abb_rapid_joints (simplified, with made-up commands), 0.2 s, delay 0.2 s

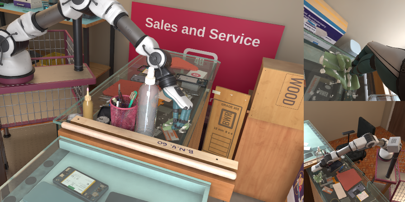R joints -53 54 -25 68 -1 23 12, 934 389 917, 15 -17 -97, 87 48 5, 0, tips 15 40 126, 22 52 126, 4 48 126, -13 47 121. Camera 1604 -85 1441, -77 42 -48, 43 90 10
MoveAbsJ [-53.0,54.3,-24.9,67.6,-0.6,23.4,12.3], v10, fine, tool0;
g_MoveTo 0.0;
Set_thumb [14.9,39.8,126.3];
Set_index [21.7,51.8,126.0];
Set_middle [3.5,48.2,126.3];
Set_ring [-12.6,46.8,121.4];

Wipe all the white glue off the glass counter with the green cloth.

MoveAbsJ [-52.5,52.7,-24.5,71.1,-0.8,21.2,11.4], v100, fine, tool0;
Set_thumb [16.2,55.9,121.3];
Set_index [20.4,41.1,122.3];
Set_middle [4.8,43.8,124.2];
Set_ring [-12.5,46.5,121.2];
